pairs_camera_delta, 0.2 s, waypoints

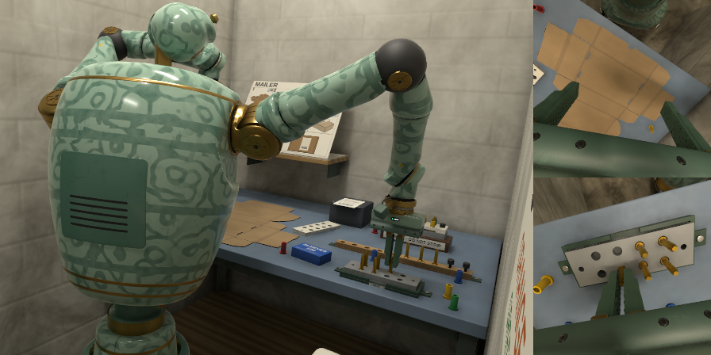R 293 195 987, -8 98 18, -85 -16 49, 7. L -175 -126 1220, -7 98 18, -97 -11 21, 110. Base. Camera 1203, 7 -98 -18

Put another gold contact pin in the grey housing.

R: position x=+0 y=+0 z=+0 grip=+14 | L: position x=+0 y=+0 z=+0 | base forward=+0 left=+0 turn_left=+0.0
